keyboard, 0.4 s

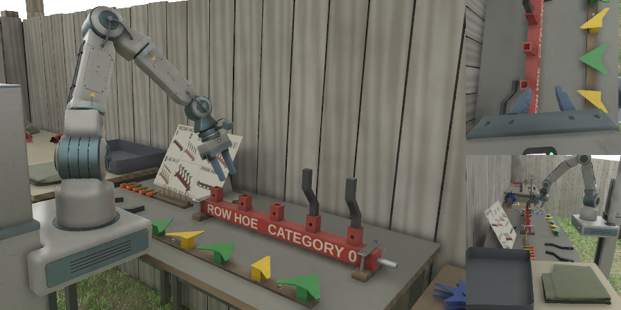R -11 341 1255, 42 91 -8, -53 17 -83, 48. Base. Camera 552, 0 22 98, 100 -2 0

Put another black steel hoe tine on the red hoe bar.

> a125 f54 w70 k5 q11 j23
